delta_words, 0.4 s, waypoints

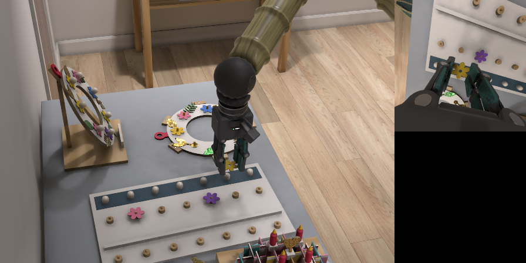R 83 868 991, 0 100 0, -96 0 -28, 35. Camera 961, 1 62 79, 100 -1 0

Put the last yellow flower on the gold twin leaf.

R left 75 down 12 away 143 ccw 3 close 5
